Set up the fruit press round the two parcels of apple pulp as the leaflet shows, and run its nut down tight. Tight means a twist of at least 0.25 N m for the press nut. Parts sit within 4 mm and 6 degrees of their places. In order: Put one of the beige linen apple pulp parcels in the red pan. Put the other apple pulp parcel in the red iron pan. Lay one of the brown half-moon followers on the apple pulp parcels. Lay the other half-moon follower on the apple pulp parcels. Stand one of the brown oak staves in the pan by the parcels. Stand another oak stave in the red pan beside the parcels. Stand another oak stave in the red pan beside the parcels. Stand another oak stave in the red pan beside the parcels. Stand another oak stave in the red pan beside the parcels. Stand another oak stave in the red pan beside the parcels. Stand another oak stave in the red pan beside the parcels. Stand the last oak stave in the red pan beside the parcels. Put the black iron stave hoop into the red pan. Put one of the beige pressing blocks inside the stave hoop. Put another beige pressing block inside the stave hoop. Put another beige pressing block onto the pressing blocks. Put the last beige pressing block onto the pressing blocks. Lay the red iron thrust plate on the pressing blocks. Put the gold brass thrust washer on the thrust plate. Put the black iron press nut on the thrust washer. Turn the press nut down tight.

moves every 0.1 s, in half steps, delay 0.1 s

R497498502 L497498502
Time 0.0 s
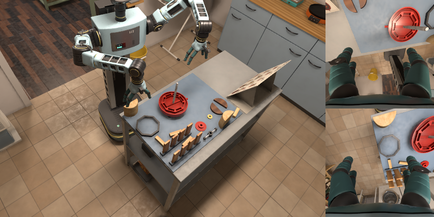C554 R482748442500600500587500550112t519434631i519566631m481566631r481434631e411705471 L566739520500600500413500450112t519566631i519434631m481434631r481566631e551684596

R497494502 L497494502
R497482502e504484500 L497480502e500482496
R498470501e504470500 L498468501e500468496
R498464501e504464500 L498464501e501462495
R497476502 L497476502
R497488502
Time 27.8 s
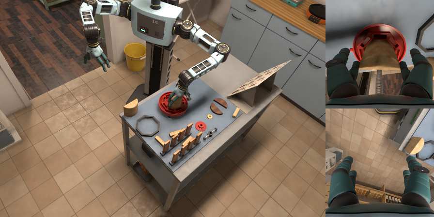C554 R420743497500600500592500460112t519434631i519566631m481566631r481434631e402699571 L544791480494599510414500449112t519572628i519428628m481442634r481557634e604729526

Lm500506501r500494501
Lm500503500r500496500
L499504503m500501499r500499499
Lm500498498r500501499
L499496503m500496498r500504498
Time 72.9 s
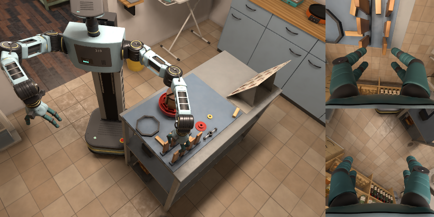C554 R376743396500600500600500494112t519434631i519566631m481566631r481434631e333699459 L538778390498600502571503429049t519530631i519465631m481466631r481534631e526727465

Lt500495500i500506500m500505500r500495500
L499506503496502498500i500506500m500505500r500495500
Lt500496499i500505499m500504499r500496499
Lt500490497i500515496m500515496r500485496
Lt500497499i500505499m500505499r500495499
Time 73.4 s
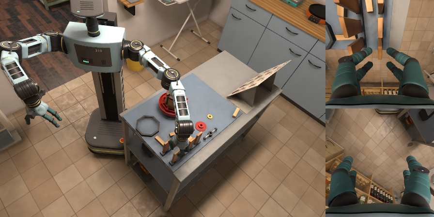C554 R376743396500600500600500494112t519434631i519566631m481566631r481434631e334699459 L540785388500600500567500425028t519522631i519477631m481476631r481523631e524729463

Lt500502501i500499501m500499501r500501501
Lm500495502r500505502
Li500496501
L496496505
hold
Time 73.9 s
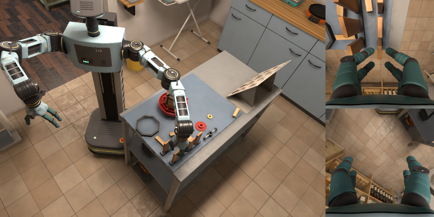C554 R376743396500600500600500494112t519434631i519566631m481566631r481434631e334699459 L540785388500600500567500425024t519520631i519480631m481480631r481520631e524729463

hold
hold
L499516503
L499534503
L499542503
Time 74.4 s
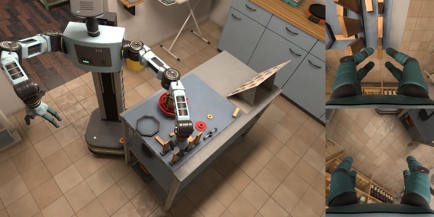C554 R376743396500600500600500494112t519434631i519566631m481566631r481434631e334699459 L540786388500600500567500425025t519521631i519479631m481479631r481521631e524729463

L497536502
L498522504
L498510504
hold
hold
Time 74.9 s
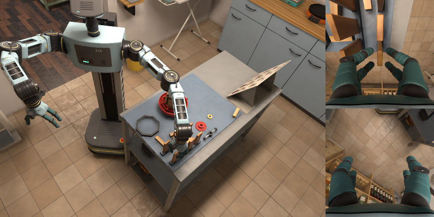C554 R376743396500600500600500494112t519434631i519566631m481566631r481434631e334699459 L540792388500600500567500425025t519521631i519479631m481479631r481521631e524732463

Lt500494500i500505500m500505500r500495500
hold
Lt500494500i500505500m500505500r500495500
Lt500494500i500505500m500505500r500495500
Lt500494500i500505500m500505500r500495500
Lt500494500i500505500m500505500r500495500
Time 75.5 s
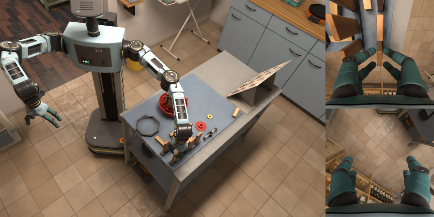C554 R376743396500600500600500494112t519434631i519566631m481566631r481434631e334699459 L540792388500600500567500425013t519514631i519485631m481485631r481515631e524732463

Lt500499500i500501500m500505500r500495500
Lt500496498i500505498m500505498r500496498
Lt500490495i500514494m500513494r500488494
Lt500485492i500522489m500520489r500480489
L498494504t500484492i500524488m500522488r500478488
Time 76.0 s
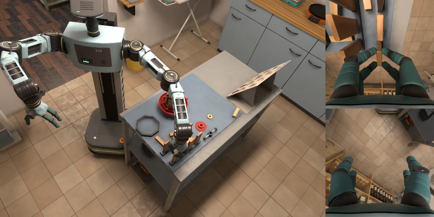C554 R376743396500600500600500494112t519434631i519566631m481566631r481434631e334699459 L540792388500600500567500425007t519510631i519486631m481488631r481512631e524732463

L498478504t500485493r500479489
L498458504m500521489
L497428502500504500500
L497400502500508500500
L496372505500516500500
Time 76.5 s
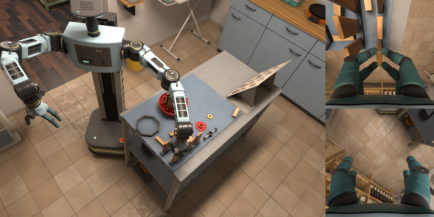C554 R376743396500600500600500494112t519434631i519566631m481566631r481434631e334699459 L540787388500600500566500425006t519509631i519487631m481489631r481511630e524730463

L495356512500524500500
L489358541500532500500
L482376573500538500500
L475418613502542499500
L470458641503544501500
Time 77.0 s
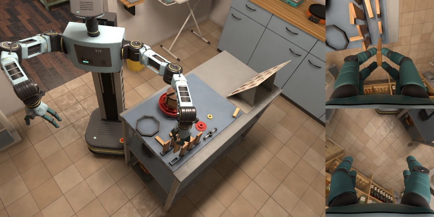C554 R376743396500600500600500494112t519434631i519566631m481566631r481434631e334699459 L538759392500600499552499415006t519509631i519487631m481489631r481511630e528721468

L466486658503546501500
L464500663504548502500
L464504663504548502500
L469506663504548502500
L478506662504546502500e513512644
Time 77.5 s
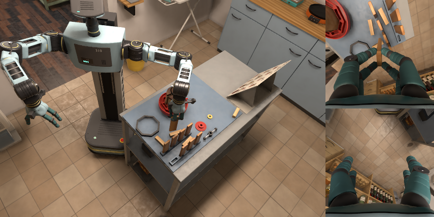C554 R376743396500600500600500494112t519434631i519566631m481566631r481434631e334699459 L532755423501600499521498402006t519509631i519487631m481489631r481511630e542723496

L488510664504546502500e499514648
L503518662504542502500e478506660
L514530658504540502500e460482668
L520556640504534502500e446470655
L520580615504530502500
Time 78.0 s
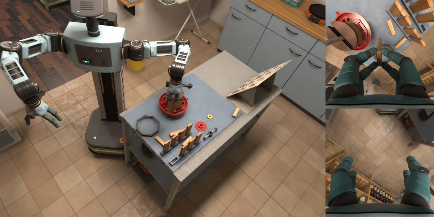C554 R376743396500600500600500494112t519434631i519566631m481566631r481434631e334699459 L531758456501600498489499401006t519509631i519487631m481489631r481511630e541724530

L513588580503520501500
L507580549
L502552524
hold
L499506505
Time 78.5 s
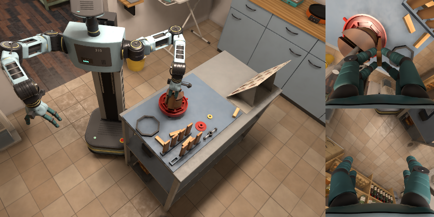C554 R376743396500600500600500494112t519434631i519566631m481566631r481434631e334699459 L535774472500600500475500403006t519509631i519487631m481489631r481511630e532721549

hold
hold
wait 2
Lt500486494i500524488
L498500501
hold
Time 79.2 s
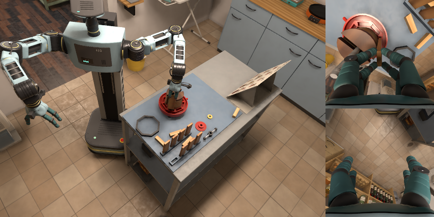C554 R376743396500600500600500494112t519434631i519566631m481566631r481434631e334699459 L535775473500600500476500403006t519509631i519487631m481489631r481511630e532720550

hold
L498498501
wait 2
L498500501500504500500
L500502500501508497500
L500506500502508496500
L500508500
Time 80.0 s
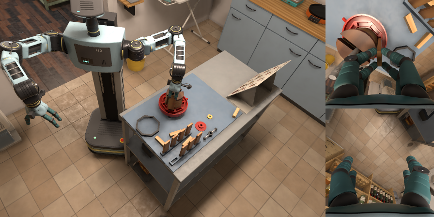C554 R376743396500600500600500494112t519434631i519566631m481566631r481434631e334699459 L535776473500600500474500404006t519510631i519487631m481489631r481511630e533720549

L498510501
L498512501
L498512501
L498512501
L498512504e501504497
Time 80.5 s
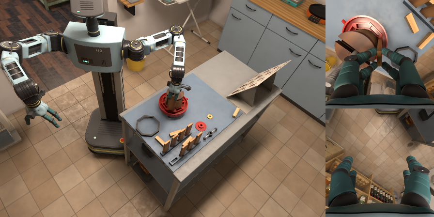C554 R376743396500600500600500494112t519434631i519566631m481566631r481434631e334699459 L535778472502600501472502404006t519510631i519487631m481489631r481511630e533720548

L498512504e501506497
L498512504e501504497
L498512501e502502496
L498510501e502502496
hold
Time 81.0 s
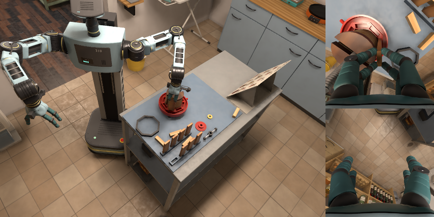C554 R376743396500600500600500494112t519434631i519566631m481566631r481434631e334699459 L535781472502600501472502404006t519510631i519487631m481489631r481511630e533720548

hold
hold
Lt500490496i500518491m500517492r500484493
Lt500496499i500506498m500506498r500495498
Lt500501500i500499500m500499500r500501500
Lt500503500i500497500m500497500r500503500
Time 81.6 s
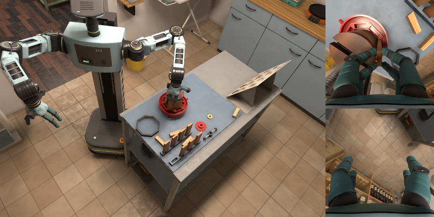C554 R376743396500600500600500494112t519434631i519566631m481566631r481434631e334699459 L535782472502600501472502404007t519510631i519487631m481488631r481511631e533721548

Lt500505500i500495500m500495500r500505500
Lt500511500i500491500m500490500r500510500
Lt500509500i500494500m500493500r500507500
Lt500505500i500497500
Lm500499500
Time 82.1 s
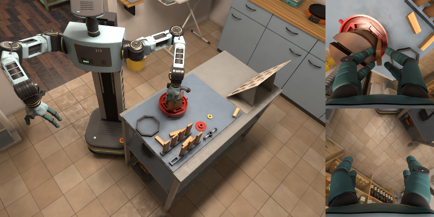C554 R376743396500600500600500494112t519434631i519566631m481566631r481434631e334699459 L535782472502600501472502404025t519520631i519479631m481480631r481520631e533721548

hold
hold
hold
L498494504
L498478501
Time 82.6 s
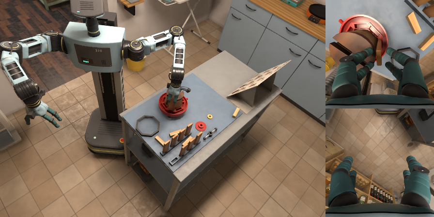C554 R376743396500600500600500494112t519434631i519566631m481566631r481434631e334699459 L535782472502600501472502404026t519521631i519479631m481479631r481521631e533721548

L499464494500498500500
L505462460500488500500
L513472421500474500500
L524486385500460500500
L527498365498448501500e550514366
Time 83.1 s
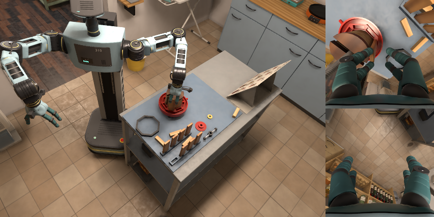C554 R376743396500600500600500494112t519434631i519566631m481566631r481434631e334699459 L537776464501600502480502402026t519521631i519479631m481479631r481521631e536720542

L529506357497440499500
L529508357497434499500
L531508356496432498500
L531508356496430498500
L531508356496432498500
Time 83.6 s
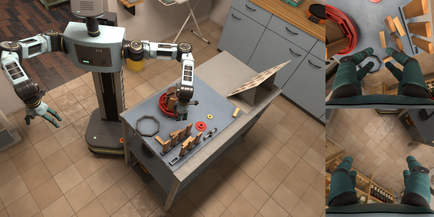C554 R376743396500600500600500494112t519434631i519566631m481566631r481434631e334699459 L543777434500600502525502403026t519521631i519479631m481479631r481521631e544723513

L531508356496436498500
L532508358496444498500
L529510366495452496500e443510355
L521524400497466495500
L513536437
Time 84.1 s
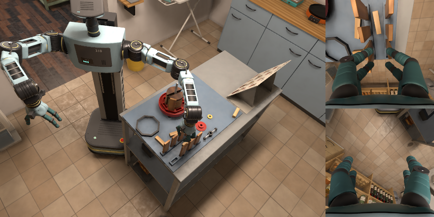C554 R376743396500600500600500494112t519434631i519566631m481566631r481434631e334699459 L550780404498600501562502422026t519521631i519479631m481479631r481521631e537727482

L506530474497492495500
hold
L501504502
hold
L499500503
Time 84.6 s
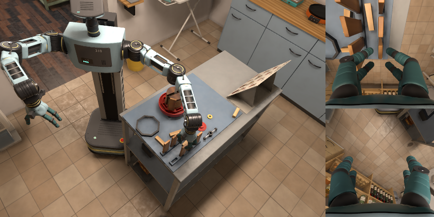C554 R376743396500600500600500494112t519434631i519566631m481566631r481434631e334699459 L551784398500600500567500425026t519521631i519479631m481479631r481521631e532729473

hold
L498508501
L498526501
L498538501
L498540501
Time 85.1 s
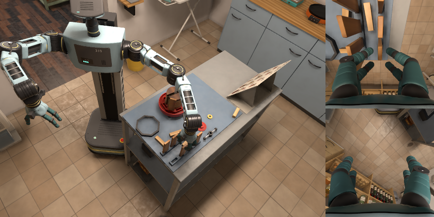C554 R376743396500600500600500494112t519434631i519566631m481566631r481434631e334699459 L551787398500600500567500425026t519521631i519479631m481479631r481521631e532729473

L498530501
hold
hold
hold
hold
hold
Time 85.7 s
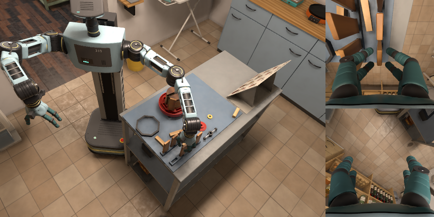C554 R376743396500600500600500494112t519434631i519566631m481566631r481434631e334699459 L551792398500600500567500425026t519521631i519479631m481479631r481521631e531731472

Lt500494500i500506500m500505500r500495500
hold
Lt500494500i500506500m500505500
Lt500494500i500506500m500505500r500495500
Lt500494500i500506500m500505500r500496500
Lt500494500i500506500m500505500r500496500
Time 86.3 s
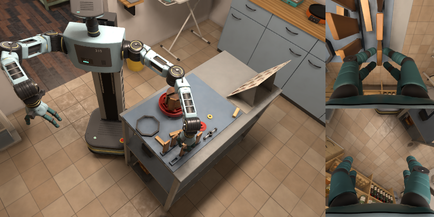C554 R376743396500600500600500494112t519434631i519566631m481566631r481434631e334699459 L551792397500600500567500425011t519513631i519486631m481485631r481515631e531731472

Lt500499499i500501499m500505500r500495500
Lm500501500
Lt500495498i500507497m500505498r500497499
Lt500489496i500516494m500513494r500489495
Lt500484493i500524489m500521489r500481490
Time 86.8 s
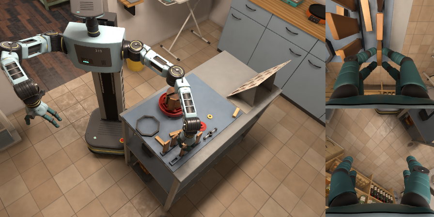C554 R376743396500600500600500494112t519434631i519566631m481566631r481434631e334699459 L551792397500600500567500425008t519511631i519487631m481487631r481512631e531731472

Lt500483492i500525487m500523488r500479488
L498494504i500525488
L498480504r500480490
L498460504t500484493
L498432504
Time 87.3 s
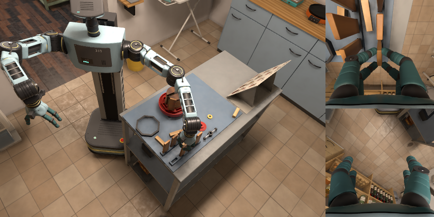C554 R376743396500600500600500494112t519434631i519566631m481566631r481434631e334699459 L551791398500600500567500425006t519510631i519488631m481489631r481511630e531731472

L498406501498502501500
L497380502500504500500
L498360504500506500500
L497350506500506500500
L498352520500506500500
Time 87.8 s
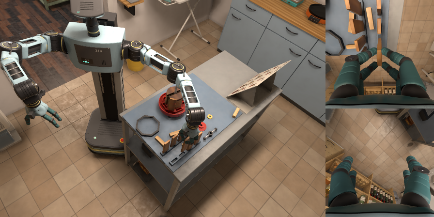C554 R376743396500600500600500494112t519434631i519566631m481566631r481434631e334699459 L551769398500600499565499424006t519510631i519488632m481489631r481511630e532725472

L495382556501508502500
L493422596503510501500
L494474630502510499500
L494514646502510499500
L492538652503510501500
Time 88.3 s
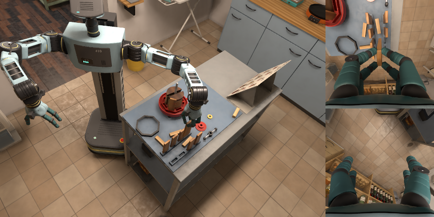C554 R376743396500600500600500494112t519434631i519566631m481566631r481434631e334699459 L551750413501600499560498420006t519510631i519488632m481489631r481511630e537720482

L491546653502510503500
L490548651502510503500
Re503500498 L489548654502508503500e498518651
L491548653504508502500
L490548651502508503500
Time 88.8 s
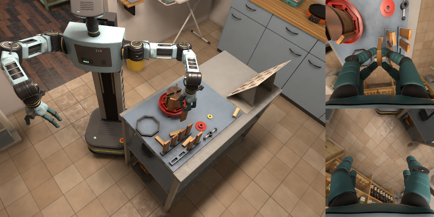C554 R376743396500600500600500494112t519434631i519566631m481566631r481434631e334699459 L550760444502600499555498416006t519510631i519488632m481489631r481511630e544724516

L490550648e456500645
L490550639502506503500
L490552607
L489554569
L491540533
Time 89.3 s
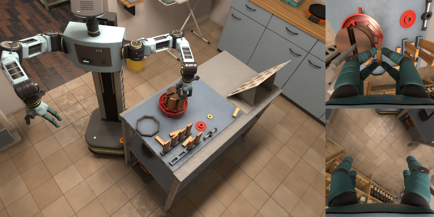C554 R376743396500600500600500494112t519434631i519566631m481566631r481434631e334699459 L549771472500600499551499414006t519510631i519488632m481489631r481511630e535726546

L495522512
hold
hold
hold
hold
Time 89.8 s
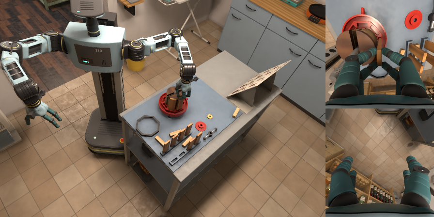C554 R376743396500600500600500494112t519434631i519566631m481566631r481434631e334699459 L548775474500600500551500414006t519510631i519488632m481489631r481511630e533726549

hold
L498500501502502499500
L498504501503506498500
L497506502505508497500
L497508502
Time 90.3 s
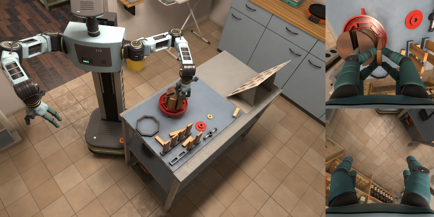C554 R376743396500600500600500494112t519434631i519566631m481566631r481434631e334699459 L548776474500600501549501413006t519510631i519488632m481489631r481511630e533725549

L497510502
L499512503
L499512503
L499512503
L498512501
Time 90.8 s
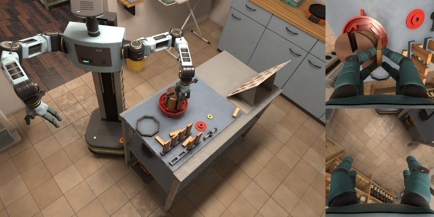C554 R376743396500600500600500494112t519434631i519566631m481566631r481434631e334699459 L548778474501600502548501412006t519510631i519488632m481489631r481511630e533725548

L497512502e503506501
L497512502e502506499
L497512502e502504499
L499510503e499504498
hold
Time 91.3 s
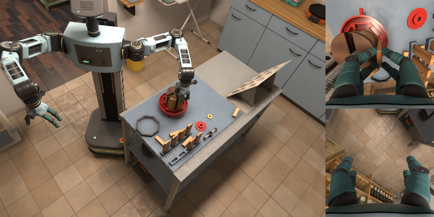C554 R376743396500600500600500494112t519434631i519566631m481566631r481434631e334699459 L548782474501600502548501412006t519510631i519488632m481489631r481511630e533726548

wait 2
Lt500489495i500519491m500517492r500484492
Lt500496499i500507498m500506498r500495498
Lt500501500i500499500m500499500r500501500
Lt500503500i500497500m500497500r500503500
Lt500505500i500495500m500495500r500505500
Lt500511499i500491499m500490499r500510500
Lt500509499i500493499m500493500r500508500
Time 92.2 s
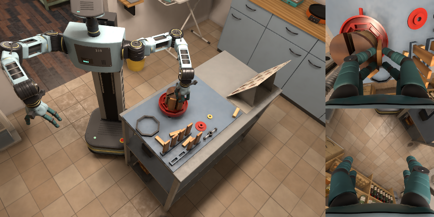C554 R376743396500600500600500494112t519434631i519566631m481566631r481434631e334699459 L548782474501600502548501412012t519513631i519485632m481486631r481514631e533726548

Lt500505500i500496499r500504500
hold
L497496502
L498494501i500501500
L498480501
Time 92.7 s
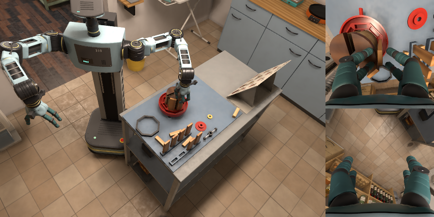C554 R376743396500600500600500494112t519434631i519566631m481566631r481434631e334699459 L548782474501600502548501412027t519521631i519478631m481479631r481521631e533726548

L501462497
L508442477500498500500
L516434452500494500500
L523454415500490500500
L528482387498488501500e549500389
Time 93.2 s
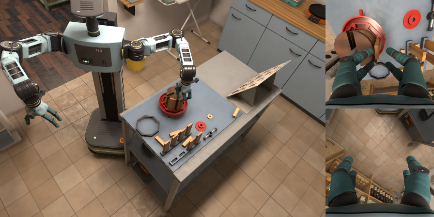C554 R376743396500600500600500494112t519434631i519566631m481566631r481434631e334699459 L549774471501600502549501413026t519521631i519479631m481479631r481521631e535725545

L529506369498486501500
L528516364497486499500
L527520365497484499500
L525522366496484498500
L527522365496484498500
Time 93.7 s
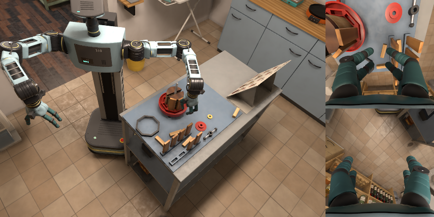C554 R376743396500600500600500494112t519434631i519566631m481566631r481434631e334699459 L555774444499600502557502418026t519521631i519479631m481479631r481521631e544724519

L527522365496484498500
L527522365496486498500
L524524373495488496500
L518534407
L510542446497496495500
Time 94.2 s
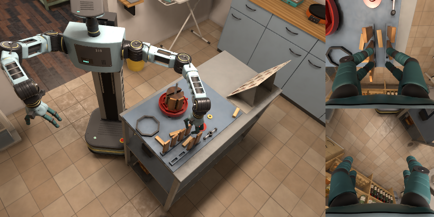C554 R376743396500600500600500494112t519434631i519566631m481566631r481434631e334699459 L561779416498600501565502424026t519521631i519479631m481479631r481521631e540726489

L504534479
L501518495
hold
hold
hold
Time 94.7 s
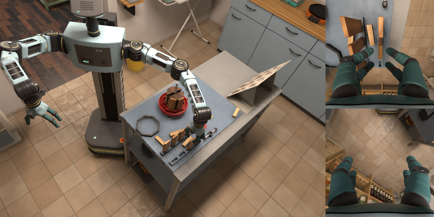C554 R376743396500600500600500494112t519434631i519566631m481566631r481434631e334699459 L563784408500600500567501425026t519521631i519479631m481479631r481521631e537728481

L498516501
L498534501
L498542501
L498536501
L498522501
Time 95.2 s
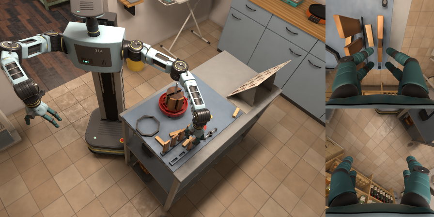C554 R376743396500600500600500494112t519434631i519566631m481566631r481434631e334699459 L563789408500600500567500426026t519521631i519479631m481479631r481521631e536729480

hold
L498500504
hold
hold
hold
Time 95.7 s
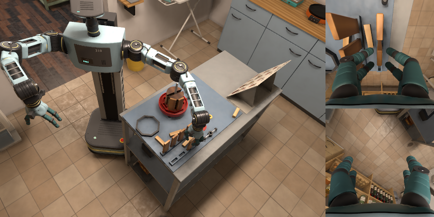C554 R376743396500600500600500494112t519434631i519566631m481566631r481434631e334699459 L563792408500600500567500425026t519521631i519479631m481479631r481521631e536730480

hold
Lt500494500i500505500m500505500r500496500
hold
Lt500494500i500505500m500505500
Lt500494500i500505500m500505500r500496501
Lt500494500i500505500m500505500r500496501
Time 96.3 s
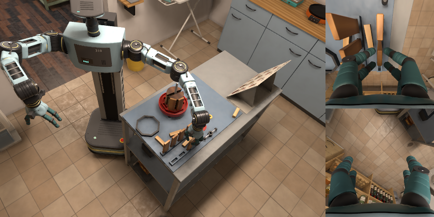C554 R376743396500600500600500494112t519434631i519566631m481566631r481434631e334699459 L563792408500600500567500425015t519515631i519484631m481484631r481518631e536730480

Lt500494500i500505500m500505500r500496500
Lt500499500i500501500m500505500r500494500
Lm500505500r500494500
Lt500497499i500503499m500501500r500499500
Lt500491497i500511496m500509496r500491496
Lt500486494i500519491m500518491r500483491
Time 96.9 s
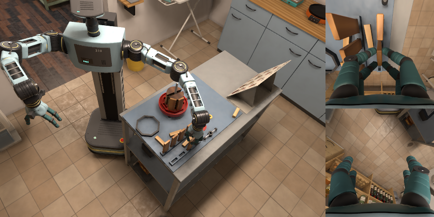C554 R376743396500600500600500494112t519434631i519566631m481566631r481434631e334699459 L563792408500600500567500425009t519511632i519486632m481488632r481513632e536730480

Lt500483492i500525488m500523487r500478488
L498496504i500524488
L498480504m500522488
L497458502
L497426502500498500500
L497400502500494500500
